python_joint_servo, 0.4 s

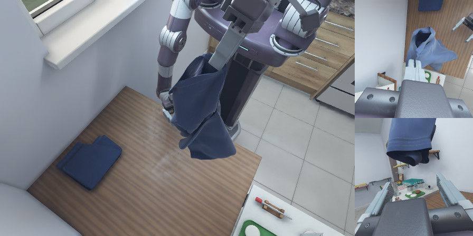R joints -8 93 43 36 -59 -107 8, 448 49 238, 34 87 36, 93 -36 -2, 94. L joints -1 4 3 95 6 48 -87, 509 166 667, 50 -9 -86, -86 -11 -49, 3. Torso joints 927. Base. Camera 790 308 957, -38 -33 -86, -69 73 3
right.servo_j([-0.137, 1.628, 0.744, 0.636, -1.024, -1.870, 0.138])
right.gripper.move(0.094)
left.servo_j([-0.012, 0.063, 0.053, 1.663, 0.110, 0.836, -1.522])
left.gripper.move(0.003)
torso.move(0.927)
base.move(0.000, 0.000, 0.000)

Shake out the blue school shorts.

right.servo_j([-0.322, 1.580, 0.814, 0.701, -0.682, -1.917, 0.046])
left.servo_j([-0.012, 0.062, 0.053, 1.663, 0.110, 0.836, -1.524])
